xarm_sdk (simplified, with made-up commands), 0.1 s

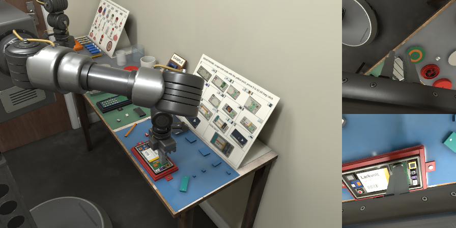R 370 -400 30, 0 0 -100, -18 -98 0, 0. L 398 331 151, 1 0 -100, 91 42 0, 18. Base. Camera -125 -968 797, 55 58 -60, 73 -69 0
right.set_servo_cartesian([370.2, -400.1, 30.0, -179.8, 0.0, -10.3])
right.set_gripper_position(0)
left.set_servo_cartesian([398.1, 330.8, 150.9, 179.8, 0.3, 114.9])
left.set_gripper_position(143)
base.move(0.0, 0.0, 0.0)

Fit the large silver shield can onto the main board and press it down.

right.set_servo_cartesian([371.7, -398.7, 45.8, -179.8, 0.0, -10.3])
right.set_gripper_position(116)
left.set_servo_cartesian([399.2, 329.9, 151.1, 179.9, 0.2, 114.9])
base.move(0.1, 0.0, 0.0)
